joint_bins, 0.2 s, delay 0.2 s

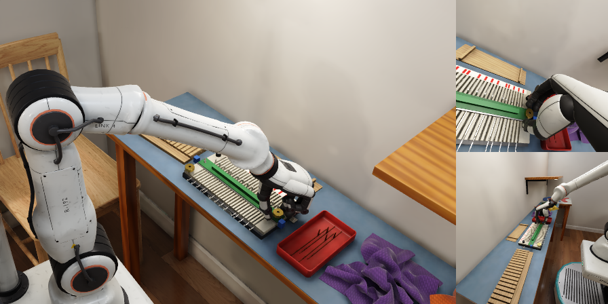R joints 12 -10 130 -10 26 -2, 538 -84 48, -1 0 -100, 97 -24 -1, 30, tips 22 41 177, 34 92 178, 8 92 177, -14 57 94, -30 55 85. Torso joints 339. Base. Camera -182 -648 936, 53 57 -62, 77 -63 8

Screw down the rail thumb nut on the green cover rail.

128 128 128 128 128 128 8 128 131 128 128 125 128 128 124 128 128 128 128 128 128 128 128 128 128 128
